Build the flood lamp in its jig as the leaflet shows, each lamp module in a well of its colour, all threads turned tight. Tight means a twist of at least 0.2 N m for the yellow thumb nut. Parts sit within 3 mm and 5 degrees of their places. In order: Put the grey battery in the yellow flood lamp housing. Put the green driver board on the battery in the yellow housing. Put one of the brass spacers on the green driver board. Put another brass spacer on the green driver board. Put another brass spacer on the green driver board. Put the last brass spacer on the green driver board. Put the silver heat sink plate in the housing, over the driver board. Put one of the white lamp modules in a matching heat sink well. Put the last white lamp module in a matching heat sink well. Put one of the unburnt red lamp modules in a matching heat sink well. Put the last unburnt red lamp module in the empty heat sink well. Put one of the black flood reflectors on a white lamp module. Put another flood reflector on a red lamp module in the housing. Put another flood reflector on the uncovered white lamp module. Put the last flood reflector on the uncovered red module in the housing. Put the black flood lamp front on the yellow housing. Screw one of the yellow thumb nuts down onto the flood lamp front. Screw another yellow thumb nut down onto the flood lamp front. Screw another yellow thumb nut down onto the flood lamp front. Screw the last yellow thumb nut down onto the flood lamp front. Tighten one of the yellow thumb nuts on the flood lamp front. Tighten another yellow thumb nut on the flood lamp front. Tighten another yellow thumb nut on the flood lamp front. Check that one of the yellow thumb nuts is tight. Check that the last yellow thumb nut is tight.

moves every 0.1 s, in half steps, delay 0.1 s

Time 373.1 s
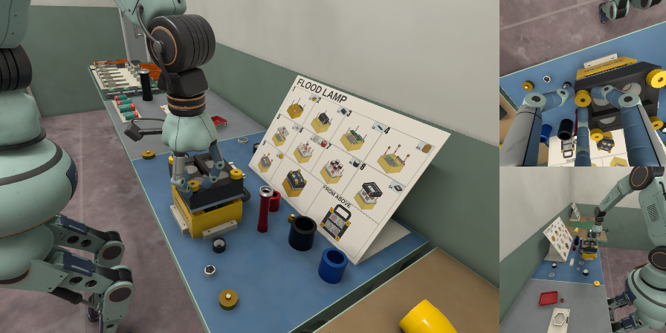C532 R479578359501600500517500599030t500477647i520512646m480512647e417464392

R500500500500390500500
R500500500500390500500
R500500500500396498500
R500500500500436498500
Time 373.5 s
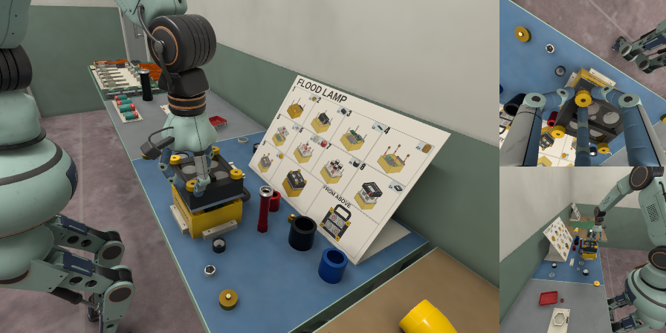C532 R479578359500600501439500579030t500477647i520512646m480512647e417464392

R500500500500478500500
hold
hold
R500500500500506500500t500506500i496498501m505497500
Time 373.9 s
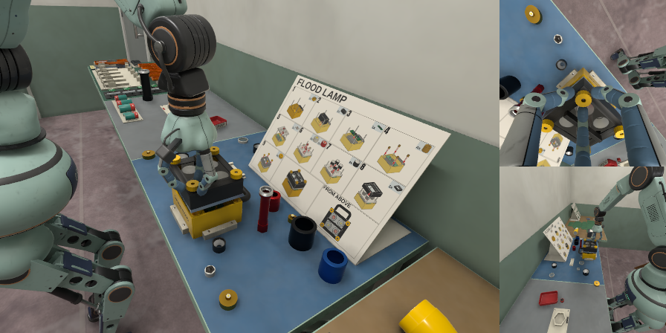C532 R479578359500600501425500566030t500477647i520512646m480512647e417464392

R500500500500518500500
R500500500500554500500t500506500i496498500m505497500
R500502500500590500500t500502499m502499499
R500502500500606502500t500505498i493497497m505497497
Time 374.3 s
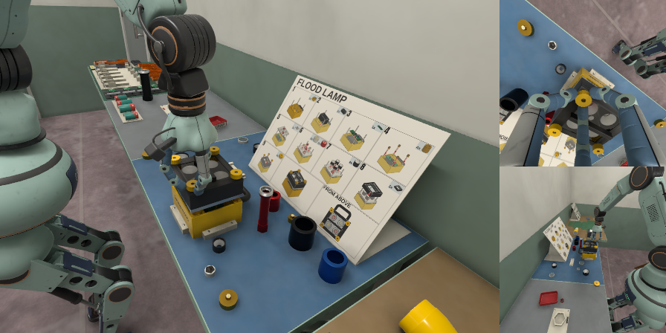C532 R479578359500600500447500585023t500482647i518510647m484510647e417464392

R500500502500610502500t500508496i489495495m509494495
R500500502500610502500t500510495i486493493m512493494
R500500502500610500500m511493494
R500500502500610500500t500510495
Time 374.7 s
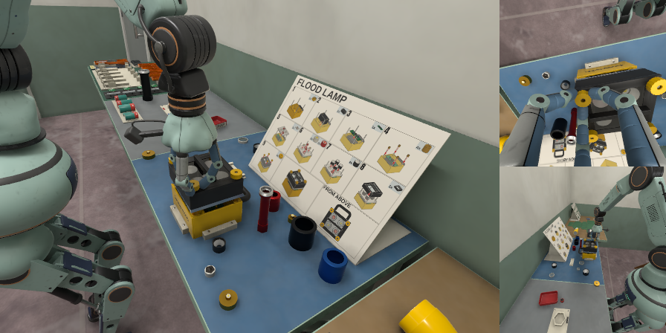C532 R479579359500600500527500596020t500482647i516509647m485508646e418464392

R500498502500612500500i488494494m510494495
R500498502500610502500
R500500502502610502500
R500500502502610500500
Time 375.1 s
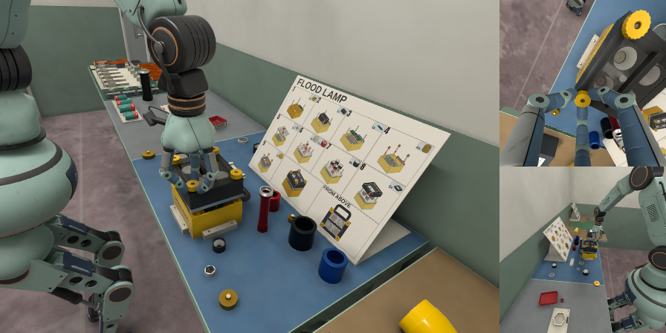C532 R479579359500600500590500545020t500482646i516509646m485508646e417464392

R500498502500610500500
R502498502500612502500
R502498502500610502500
R502498502500610500500
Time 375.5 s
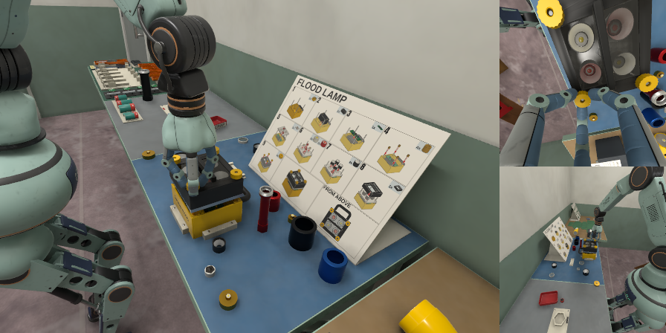C532 R479579359500600500593500463020t500482646i515509646m484508646e418464392

R502498502500610500500i490493495m512495494
R502498502500610500500
R502498502500610500500
R502498502500612500500
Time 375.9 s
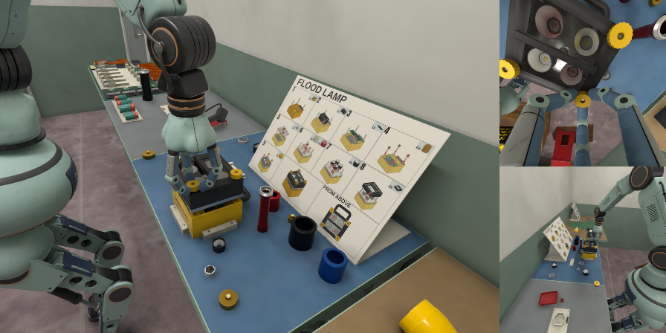C532 R478579359500600500536500407020t500482646i515509646m484509646e418464392

R502498500500612500500
R502498500500610500500
R502498500500610500500
R502498500500610500500
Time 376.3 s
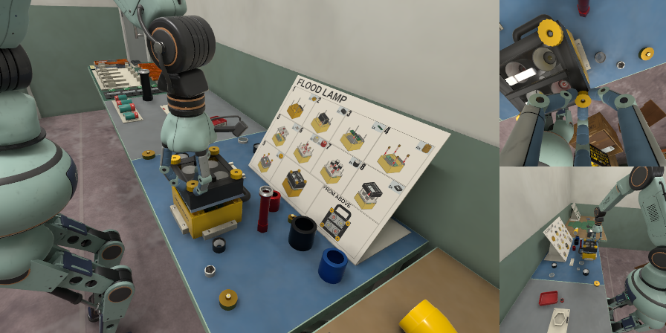C532 R478579359500600500454500411020t500483646i516509647m485509646e417464392

R502498500500610500500
R502498500500610500500
R502498500500610500500
R502498500500610502500
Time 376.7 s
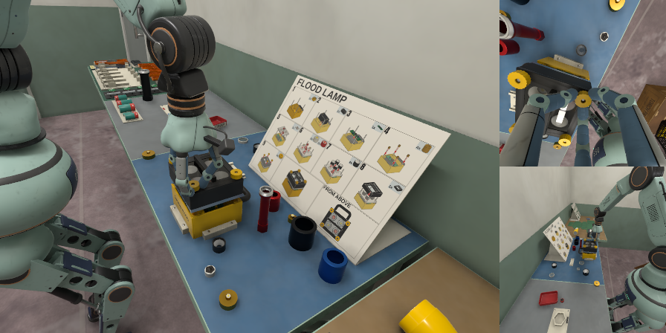C532 R479579359500600500403500474020t500483646i516509647m485509646e417464392

R500498500500602502500
R500498500500564500500
R500498500500524500500i489493494m511492494
hold
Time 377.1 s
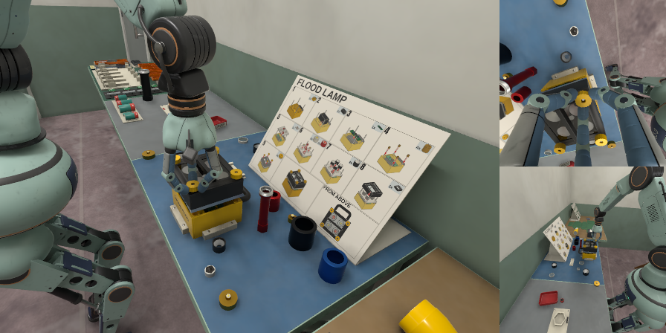C532 R479579359500600500405500532020t500483646i516509647m485509646e417464392

hold
hold
Rt500508497i490494495m509494496
Rt500506498i492495496m507495497
R500496500m507495496
hold
Rt500507497
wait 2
R500498500500494500500t500503498i496497498m504498498
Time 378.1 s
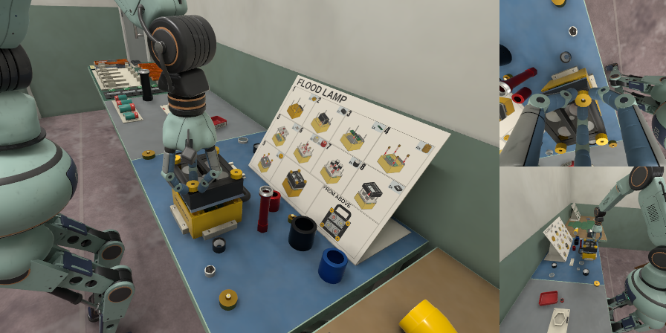C532 R479579359500600500406500533020t500482647i517509647m485509646e418464392

R500498500500482498500t500499500i499500500m501500500
R500496500500446498500t500498500i502501500m498501500
R500496500500410500500t500496500i504502500m496502500
R500500500500394500500t500496500
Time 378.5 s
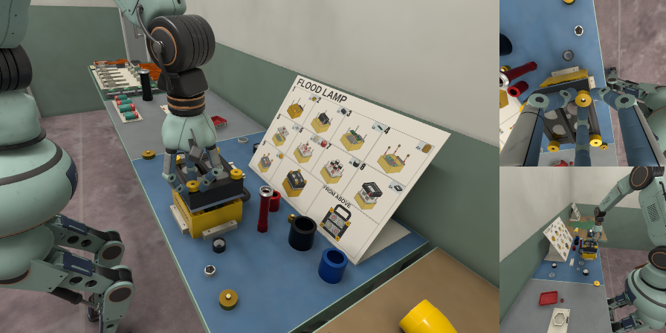C532 R479578359501600500401501513023t500481647i517511647m483509647e417464392

R500502500500390500500
R500500500500390498500i501500500m499501500
R500500500500390498500
R500500500500390500500
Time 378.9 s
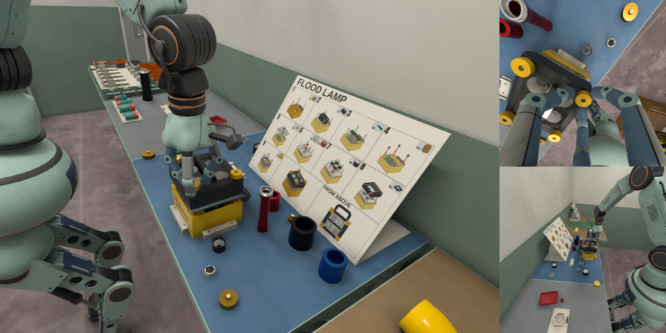C532 R479578359500600500423500436030t500477647i520512647m480511646e417464392

R500500500500388500500
R500500500500390498500
R500500500500390498500
R500500500500390500500
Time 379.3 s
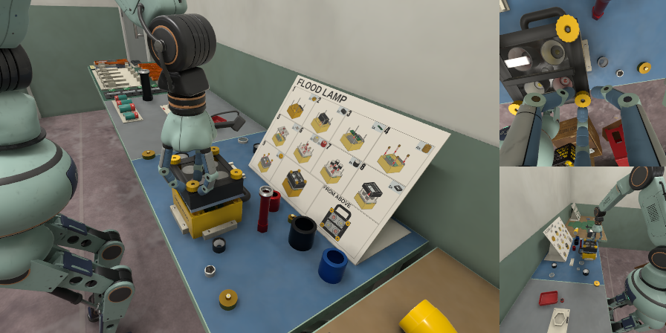C532 R479578359500600500495500400030t500477647i520512647m480511646e417464392

R500500500500388500500
R500500500500388500500
R500500500500390498500
R500500500500392498500
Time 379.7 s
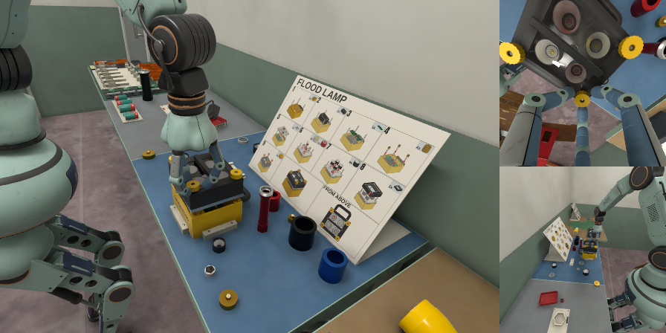C532 R479578359500600500571500430030t500477647i520512647m480511646e417464392

R500500500500390500500
R500500500500390500500
R500500500500390500500
R500500500500390498500
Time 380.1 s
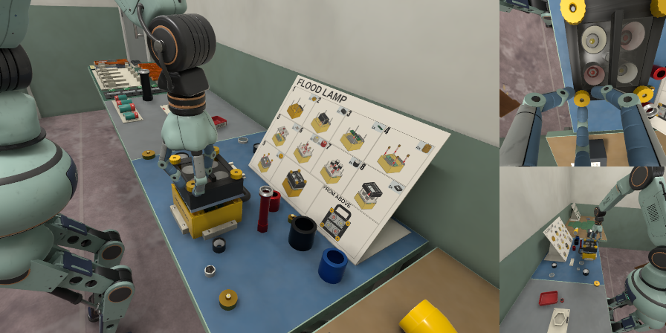C532 R479578359500600501600500505030t500477647i520512647m480511646e417464392

R500500500500390498500
R500500500500388500500
R500500500500390500500
R500500500500392498500
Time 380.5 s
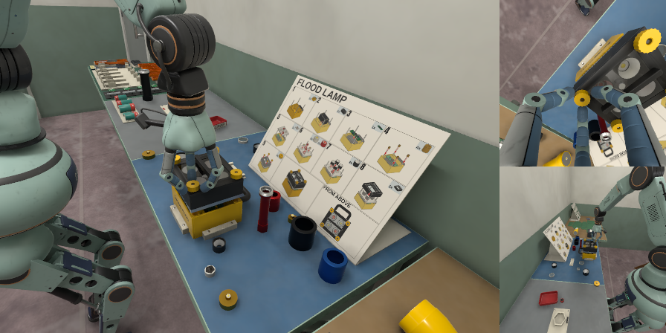C532 R479578359500600501562499578030t500477647i520512647m480511646e417464392

R500500500500390498500
R500500500498390498500
R500500500498390498500
R500500500500390500500
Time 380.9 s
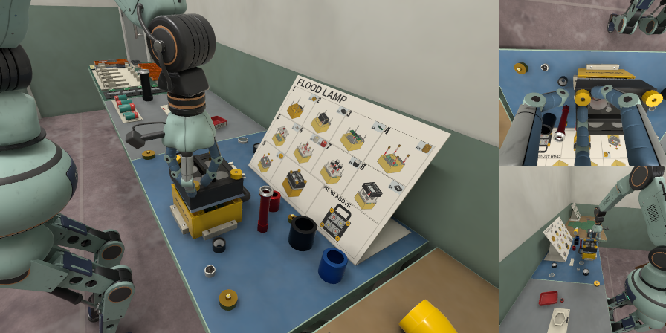C532 R479578359500600500485500599030t500477647i520512647m480511646e417464392

R500500500500396500500
R500500500500434500500
R500500500500476500500
hold
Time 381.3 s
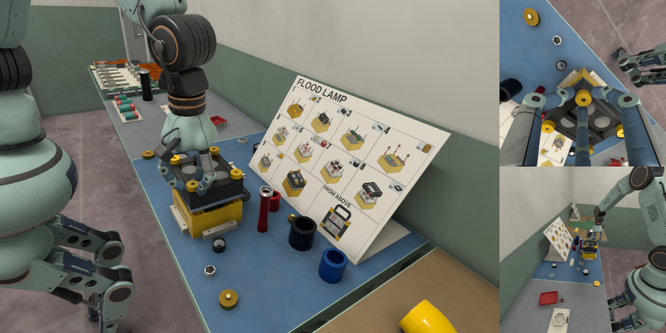C532 R479578359500600500425500567030t500477647i520512647m480511646e417464392

hold
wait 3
R500502500
hold
hold
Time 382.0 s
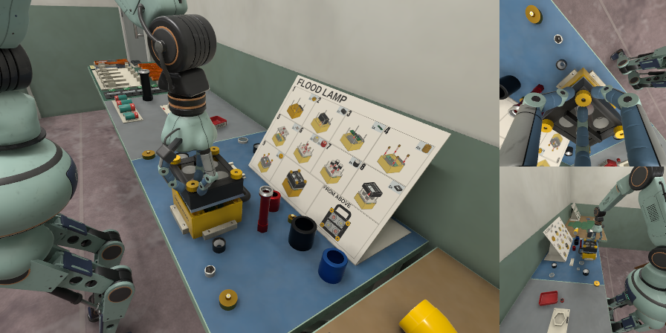C532 R479579359500600500424500565030t500477647i520512647m480511646e417464392

hold
R500500500500506500500t500505500i495497500m504498500
R500500500500518500500
R500502500500552500500t500505500i495497500m504498500
R500502500500584500500t500501499i497499498m501499499
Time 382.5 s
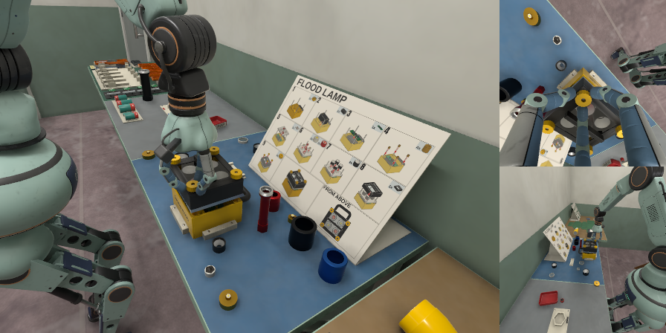C532 R479579359500600500429500570024t500480647i518510647m483510647e418464392

R500502500500600500500t500504498i493497497m505497498
R500500500500604502500t500507496i489495494m509495495
R500500500500604502500t500509496i486494494m511493494
R500500500500604500500i487495494
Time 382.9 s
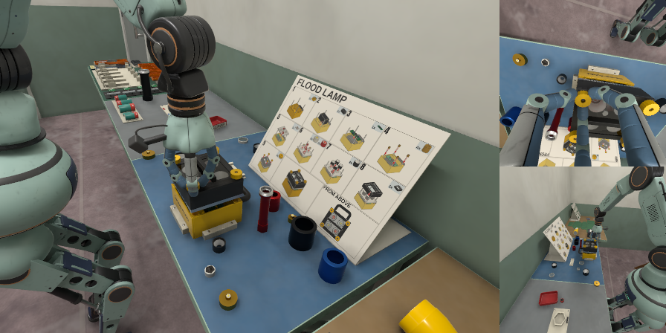C532 R479579359500600500491500600021t500482646i517508647m484509646e418464392

R500498500500604500500m510494495
R500498500500604500500
R500500500500602502500
R500500502502604502500
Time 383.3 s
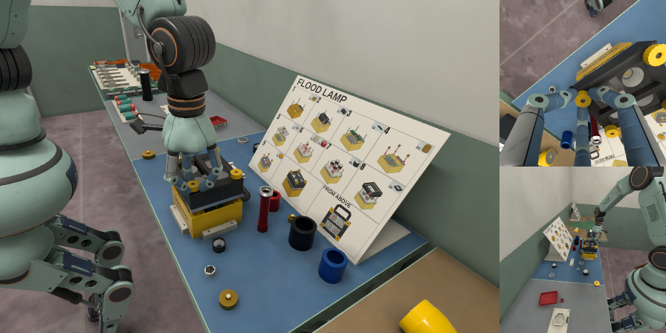C532 R479579359500600500564500576020t500482646i516508646m485508646e417464392

R500498502500604500500
R500498500500604500500
R502500500500604500500
R502500500500604500500
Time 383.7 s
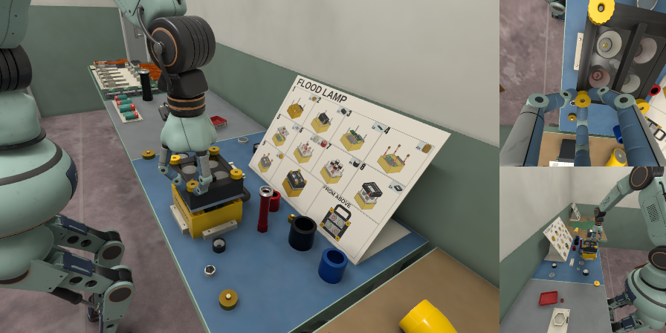C532 R479579359500600500600500509020t500482646i516508646m484508646e417464392

R500498500500604500500
R500498500500604502500
R502498500502604502500
R502498500500598500500
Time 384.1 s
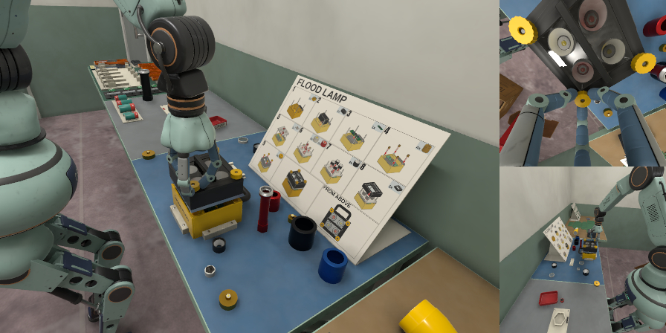C532 R479579359500600500577500436020t500482646i516508646m484508646e418464392

R500498500500562500500
hold
Rt500507497i492495496m509496496
Rt500506498i494497497m507497497
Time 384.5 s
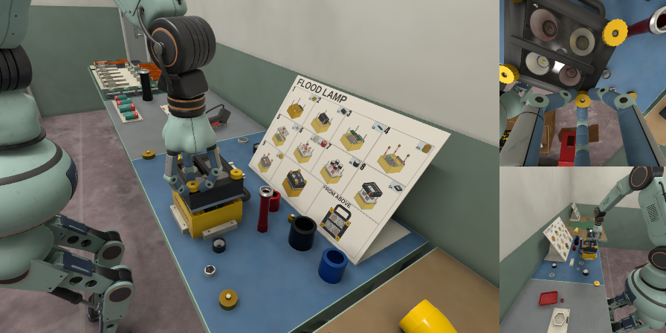C532 R479579359500600501539501408020t500482646i515508646m484508646e418464392

hold
hold
R502500500500544500500
R502500500500588500500
R502500500500604500500t500506497i492496496m508496496
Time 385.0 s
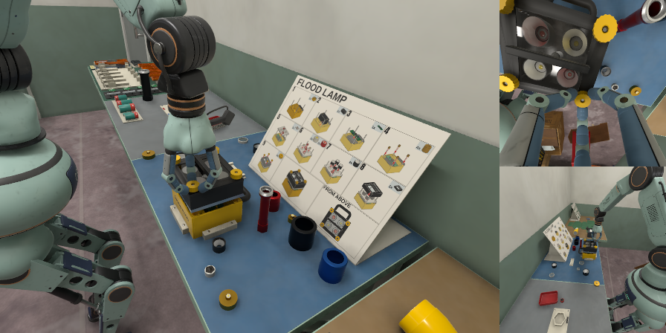C532 R479579359500600501518501402021t500482646i516508646m484509646e418464392

R502500500500596500500t500507496m509495495
R502498500500562500500t500508496i489496495m510493494
Rt500507497i490498496m509492495
Rt500507497i488499496m509490495
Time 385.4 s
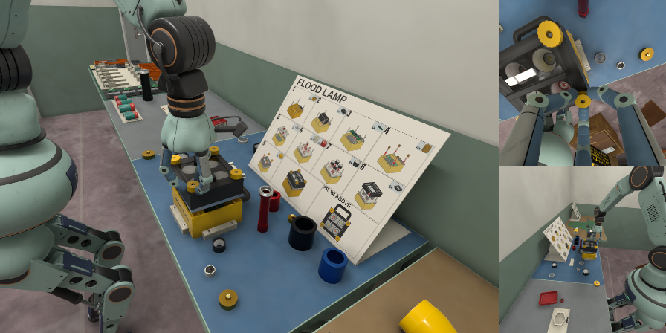C532 R479579359500600501463501407020t500483646i517506646m485511646e418464392

Rt500508497i488499495m510490494
Rm509489494
Ri488499495
R500500500500508500500
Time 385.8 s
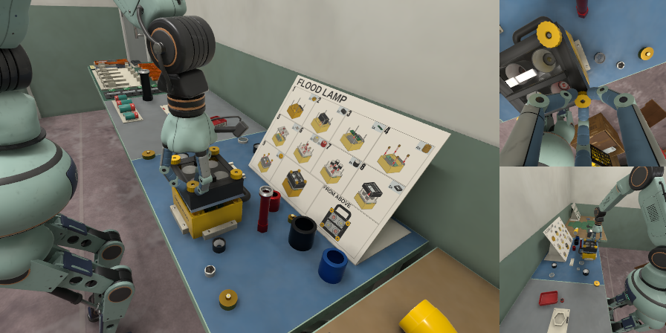C532 R479579359501600501463501407020t500483646i516507646m484510646e417464392

R500500500500544502500
R500498500500584502500
R500500500500602500500t500506497i490500496m508490495
R500500500500596500500t500505498i492502498m506490496
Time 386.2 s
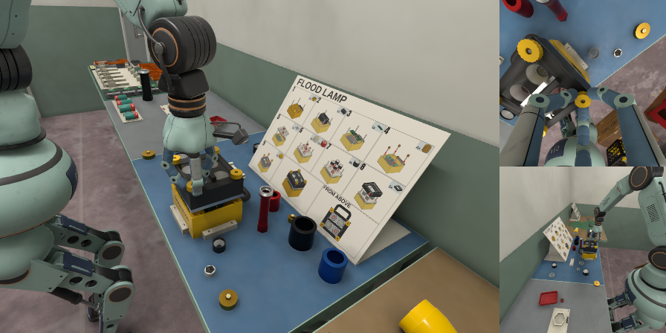C532 R479579359500600501428500430020t500483646i516507646m485511646e418464392

R500498500500560500500t500506497i490502497m507489495
R500500500500524500500t500507497i489501496m508488494
R500500500t500508496i487500495m508487493
hold
